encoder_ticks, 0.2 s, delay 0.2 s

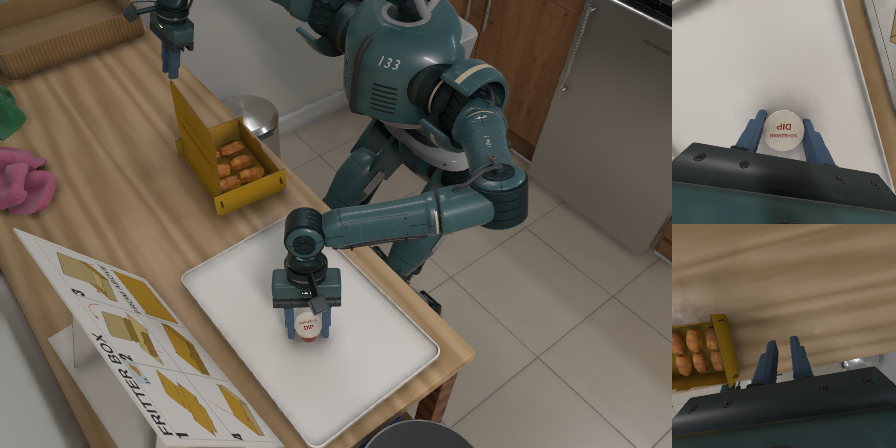R joints 109 68 -84 112 -84 101 -135, 427 -319 979, 22 -3 -98, 0 -100 3, 18. L joints 114 51 -119 90 -89 81 -89, 530 351 864, 13 19 -97, 82 -57 -1, 48. Torso joints 260. Base. Camera 841 818 1777, -41 -52 -75, -80 60 1
3290,2820,1088,3328,1089,3198,507,18,3345,2626,692,3067,1041,2965,1033,48,260,0,0,2048

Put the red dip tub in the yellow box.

3289,2820,1088,3328,1088,3197,507,18,3408,2581,708,3119,1093,3034,1160,38,261,0,0,2048
